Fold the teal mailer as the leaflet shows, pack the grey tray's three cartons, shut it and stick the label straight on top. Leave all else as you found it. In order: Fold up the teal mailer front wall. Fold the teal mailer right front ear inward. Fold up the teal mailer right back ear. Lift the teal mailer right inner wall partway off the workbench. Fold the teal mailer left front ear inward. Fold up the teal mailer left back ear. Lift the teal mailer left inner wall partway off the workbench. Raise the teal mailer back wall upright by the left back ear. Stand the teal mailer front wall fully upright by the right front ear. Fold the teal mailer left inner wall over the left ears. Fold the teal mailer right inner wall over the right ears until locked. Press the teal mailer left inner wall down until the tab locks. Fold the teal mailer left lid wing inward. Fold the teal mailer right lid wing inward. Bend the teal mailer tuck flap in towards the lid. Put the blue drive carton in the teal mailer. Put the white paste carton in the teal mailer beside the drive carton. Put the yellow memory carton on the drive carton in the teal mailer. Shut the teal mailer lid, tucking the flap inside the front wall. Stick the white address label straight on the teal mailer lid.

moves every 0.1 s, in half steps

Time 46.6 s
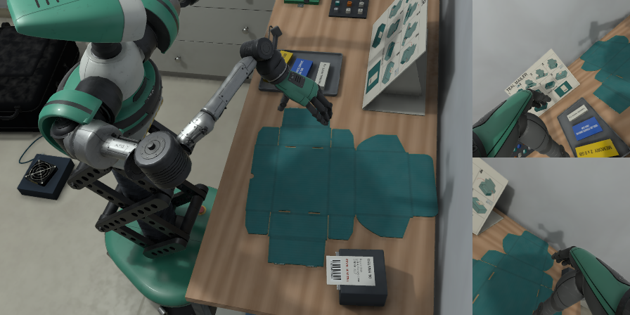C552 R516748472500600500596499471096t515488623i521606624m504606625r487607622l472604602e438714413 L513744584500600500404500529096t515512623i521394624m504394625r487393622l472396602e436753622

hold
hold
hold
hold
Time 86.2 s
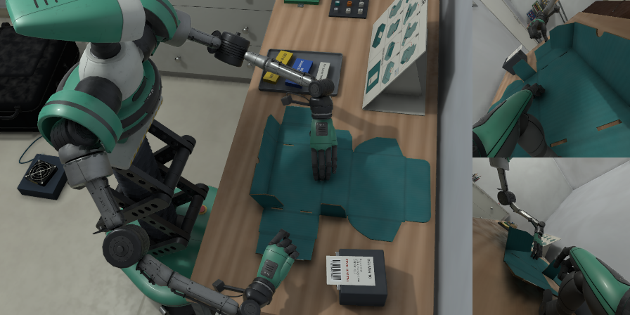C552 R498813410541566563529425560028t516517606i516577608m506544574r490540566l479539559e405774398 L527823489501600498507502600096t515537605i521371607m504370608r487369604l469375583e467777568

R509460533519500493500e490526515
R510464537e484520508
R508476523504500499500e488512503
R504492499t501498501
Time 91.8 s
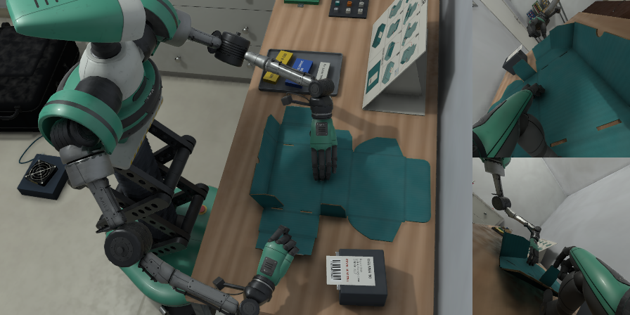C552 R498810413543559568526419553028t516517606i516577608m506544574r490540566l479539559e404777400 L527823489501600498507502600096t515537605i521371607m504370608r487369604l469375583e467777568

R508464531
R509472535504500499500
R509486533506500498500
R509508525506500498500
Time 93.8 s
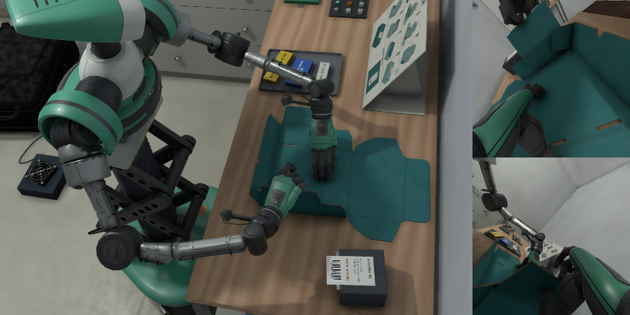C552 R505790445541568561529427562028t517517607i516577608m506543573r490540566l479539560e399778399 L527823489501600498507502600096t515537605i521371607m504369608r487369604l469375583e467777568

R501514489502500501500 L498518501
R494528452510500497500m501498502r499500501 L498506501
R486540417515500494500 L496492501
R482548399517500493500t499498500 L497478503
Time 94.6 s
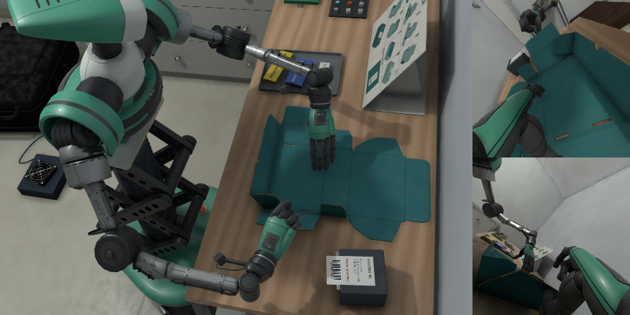C552 R501793421544558569525418552028t516517607i516577608m506542575r490540567l479539560e398778398 L525814494500600499506501600096t515536607i521371607m505372610r487369604l469375583e467775575

R501442510481496513500r500500499 L485452552501494502500
R504466530474496517500 L487454553501494502500
R506490540470496520500 L487456551501494502500
R506504548470498520500 L482458550502494499500
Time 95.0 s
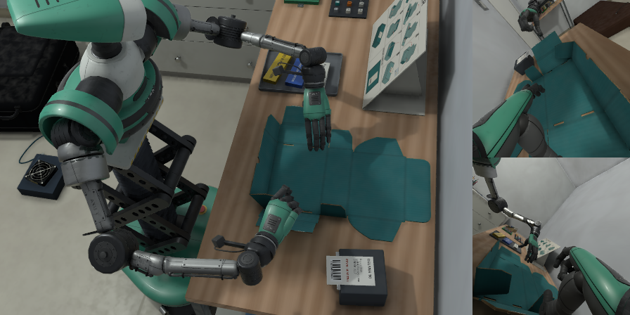C552 R501786425534573559533432565028t516517607i516577608m506543574r490540566l479539560e398771393 L522805505500600500501500600096t515536606i521371607m504370608r487369604l469375583e465772585

R509508551470500520500t499497502i499503502 L474460550501494498500
R509510558471504522500t499492510i499509511e515472488 L463466549499492498500
R510512561473508522500t500489515i500510517 L454474545499492496500
R510516563475514521500t499491514i500507513 L446484539500492494500
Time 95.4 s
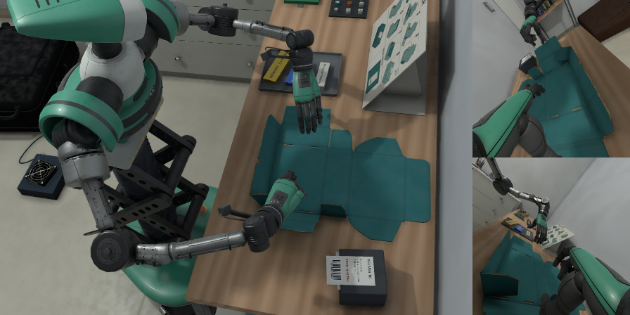C552 R502788435524587544542450576037t515512613i515584616m506543574r490540566l479539560e401766391 L517798514502600499496501600096t515536606i521371607m504370608r487369604l469375583e459770598

R512520567476518519500t501494508i500504506 L439494535500494494500
R512522569478522518500t502498503 L435500529500494492500
R513522571480526518500t501499501 L433502528500494492500
R512522569479528516500 L433504528500494492500e447444566
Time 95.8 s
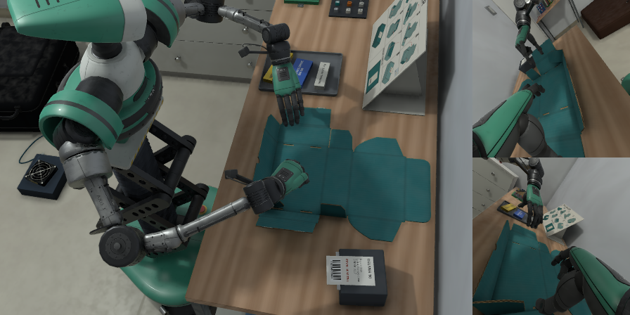C552 R505793449515596524560472575048t516504625i515590626m506543574r490540566l479539560e407763392 L503797522509600499490502600096t515536606i521371607m504370608r487369604l469375583e448764612

R512524569481526515500t499499500 L432504526500494492500
R512526569482526517500 L432504526500494492500
R512524569482526517500 L436504523500494492500
R513522565481526513500 L447504518500494492500e495312526
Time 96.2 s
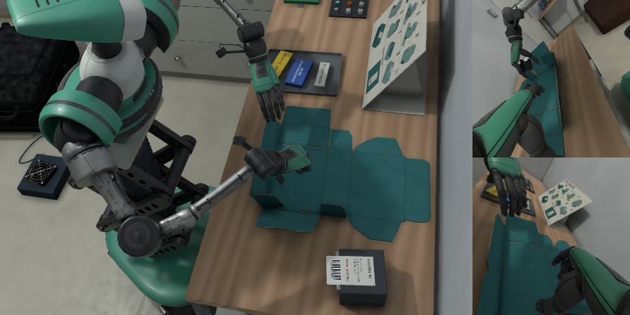C552 R507798463506599509576490565048t515503625i515590626m506543574r490540566l479539560e417763397 L490798528516599500485503599096t515536606i521371607m504370608r487369604l469375583e438743624

R513520557483524513500 L456504514500496494500
R509514535488516509500 L474502511
R504504514
hold
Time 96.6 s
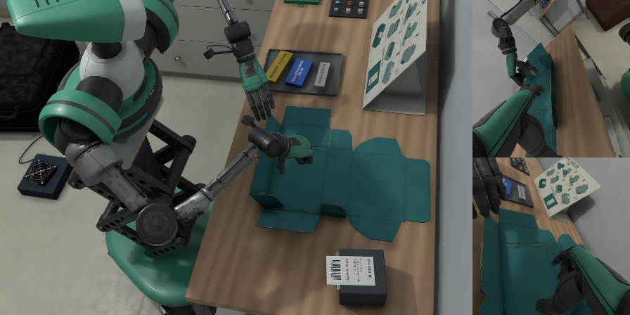C552 R509801471500600500583500556049t515503625i515590626m506543574r490540566l479539560e425763404 L484798530519598500483503599096t515536606i521371607m504370608r487369604l469375583e439719624

hold
hold
R500500500
R498500501
R496500501
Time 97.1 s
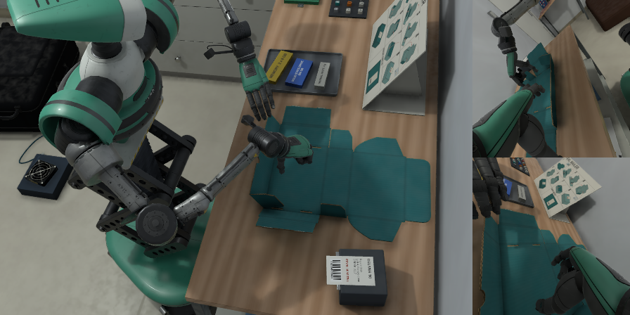C552 R509801471500600500583500556049t515503625i515590626m506543574r490540566l479539560e424763404 L484798530519598500483503599096t515536606i521371607m504370608r487369604l469375583e439719624

hold
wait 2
Rt500499500i500502500
Rt500491499i501512497m500503510r500500504l500499501
Rt497476495i503525491m498524533r499507526l501499512
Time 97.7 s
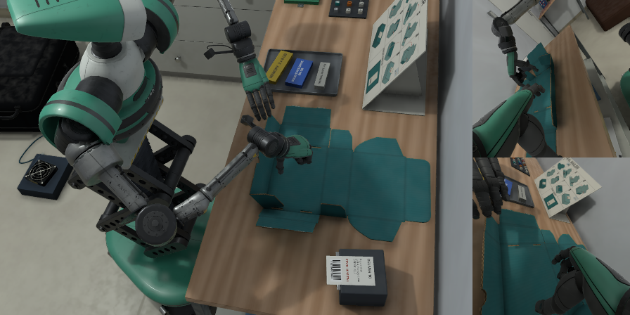C552 R509801471500600500583500556058t515498624i515598624m506544581r490540569l479539560e424763404 L484798530519598500483503599096t515536606i521371607m504370608r487369604l469375583e439719624

Rt498469488i505528488m498562539r495541547l497517538
Rt499471484i505524487m498575524r496579536l493558541
Rt500483487i503517489m500564500r498581512l488581513
Rt499492492r502551492l493565489
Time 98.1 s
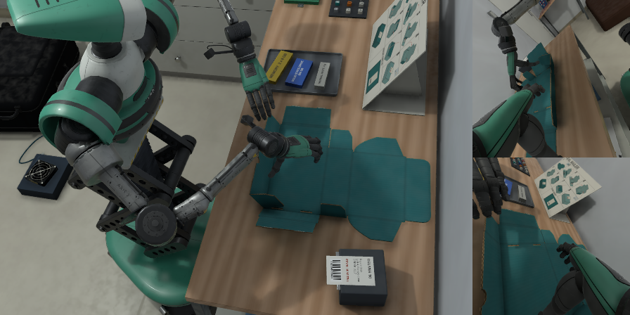C552 R509801471500600500583500556096t514465609i520628609m504624612r486620611l470605600e424763404 L484798530519598500483503599096t515536606i521371607m504370608r487369604l469375583e439719624

Rr502519491l499531483
Rr501506496l501510491
Rt501500499r501503498l501505494 Li499500501m500501500
Rt502500500 Lt500496505i498505506m500514506r500507504l500501501
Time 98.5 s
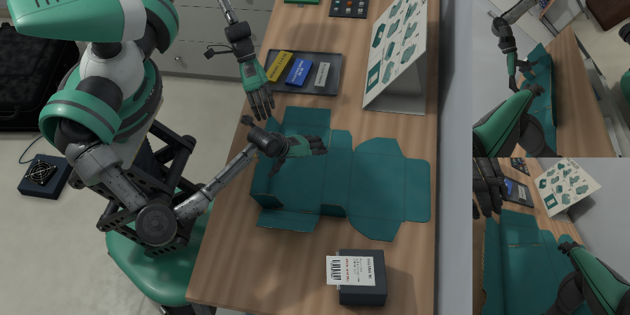C552 R509801471500600500583500556096t513464606i521630607m504630608r487630605l470623585e424763404 L484798530519598500483503599096t515536606i521371607m504371609r487370604l469375583e439719624

Rt502500500 Lt502490510i496509510m500554503r500538511l501517515
Lt498483513i495517513m501577480r501578491l505554520
Lt499482511i496517510m502565465r502578462l509579494
Lt501486507i498516507m502533464r502548453l508565462
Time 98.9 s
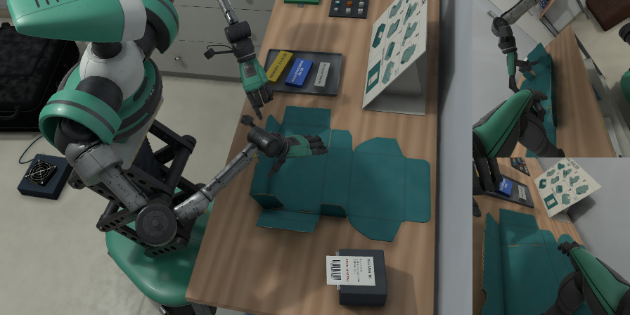C552 R509801471500600500583500556096t515464607i521630607m504630608r488630605l470624585e424763404 L484798530519598500483503599083t514518621i516389621m505451587r489454586l476446595e439719624

Lt502492504r502514469l505531458
L500500500
Lt499499501i500501501
Lr500500499l501500498
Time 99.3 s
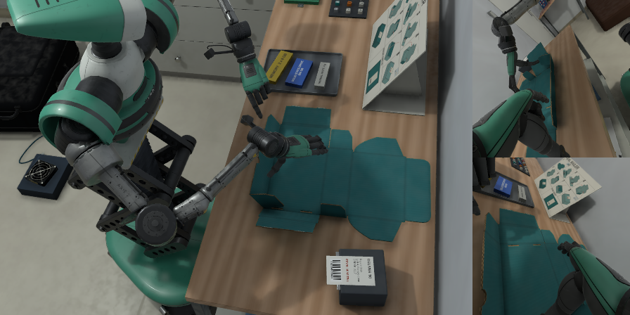C552 R509801471500600500583500556096t515464607i521630607m504630608r488630605l470624585e424763404 L484798530519598500483503599073t515513623i515394623m506456575r490460567l479461561e439719624

hold
Ll500500499
R500502500 Lt500495502i500502501
R500532500 L500500500t500492502i500507502
R501566502 L502502499t500492501i500508501
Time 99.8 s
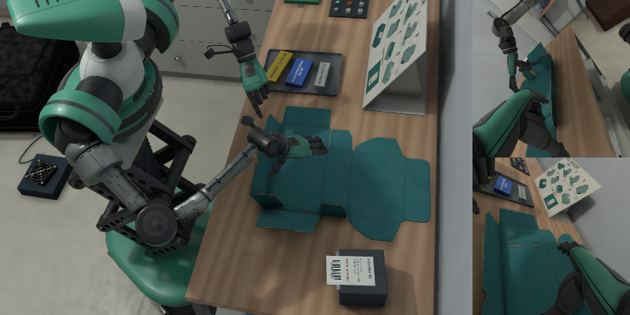C552 R509803471500600500583500556096t515464607i521630607m504630608r488630605l470624585e424764404 L484798530519598500483503599067t515508624i515397625m506456575r490460566l478461560e439719624

R501586502e490526509 L502504499i500505501
R500586500e492524508 L500504500i500503500
R502572499 L498504501
R500552500 L498504501t500501499i500501500
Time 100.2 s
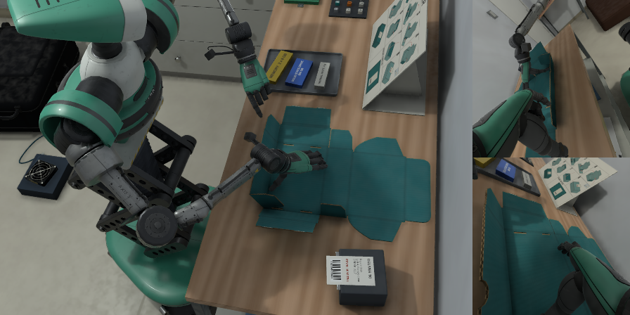C552 R509821471500600500583500556096t515464607i521630607m504630608r488630605l470624585e422769406 L485799530519598500483503599057t515503625i515404626m506456575r490460566l478461560e439720624

R500532500 L498504501t500496501i500506501m500500499r500500499l501500499
R498526501 L498504501500498500500t500499500i499500500r500500499
R498520499 Li500499500r500499500
Lr500500501
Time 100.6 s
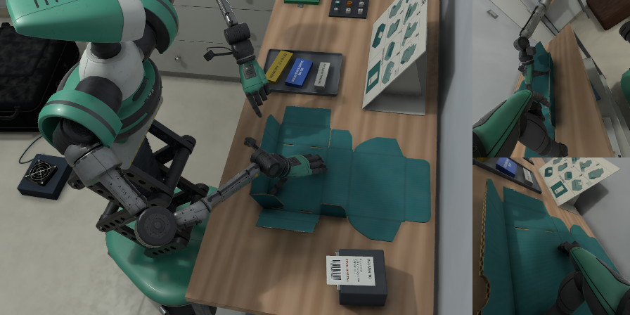C552 R509824471502600500583498556096t515463606i521630607m504631607r488630605l470624585e422771407 L484800530519598500483503598056t515501625i515405626m506456574r490460566l479461559e439721624

Lm500500501
Rm501499503
Rt501500501i501499500
hold
Rt501501501m500497503
R498518499t500501501 L504500499
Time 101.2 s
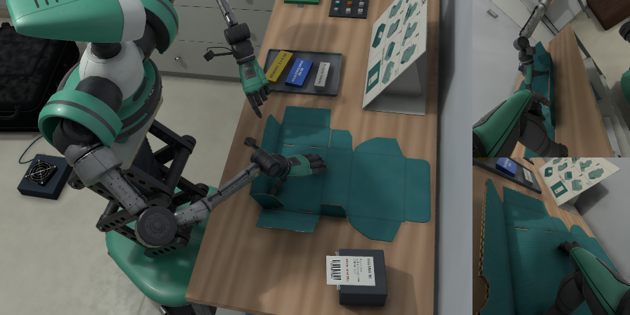C552 R509824471502600500583498556096t515463606i521629607m504632607r488630605l470624585e422771407 L484800530519598500483503598057t515502624i515404626m506456575r490460566l479461559e439721624

hold
Rm500496503
Rt501501501
hold
Rm500495504 L498514501
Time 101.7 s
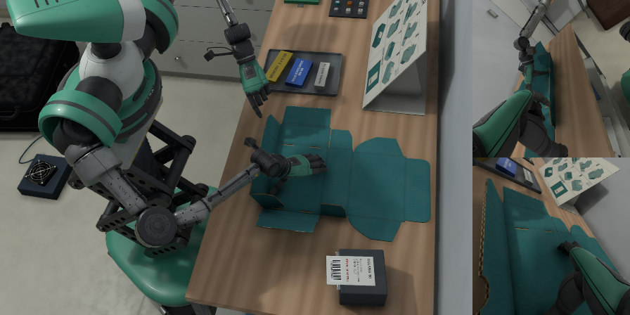C552 R509824471502600500583498556096t515463606i521629607m504632607r488630605l470624585e422771407 L484800530519598500483503598057t515502624i515404626m506456575r490460566l479461559e439721624

L489542505
L492564508499502498500
Rt500502502m500494504 L510566508
L533550508498504494500
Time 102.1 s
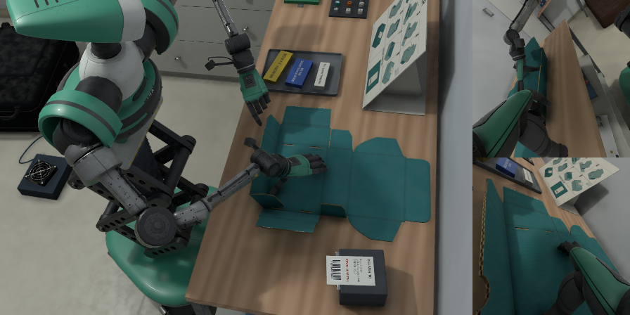C552 R509824471502600501583498556096t515463606i522629607m504632607r488630605l470624585e422771407 L484812532520598500484504599057t515502624i515404626m506456575r490460566l479461559e439730625

L552528509500508492500
Rt501502502m500494504 L567512509502508491500
Rm500493504 L572504506502506493500
L572500498504502499500
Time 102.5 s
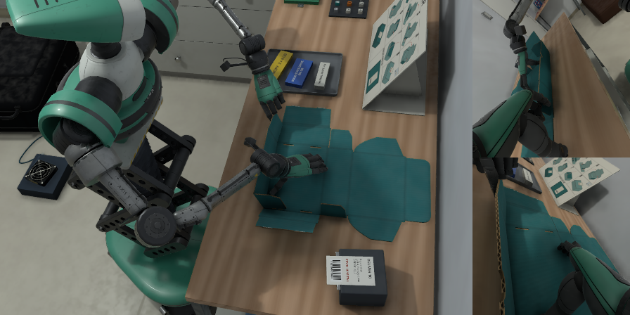C552 R509824472502600500583498556096t515463606i522629607m504632607r488630605l470624585e422771407 L497814533526597499489504599057t515502624i516404626m506456575r490460566l479461559e437747624

L570500484507498511500
Rm501492505 L564494469510494522500i499500499
L553486459514494529500
L539484452519494532500i498499499
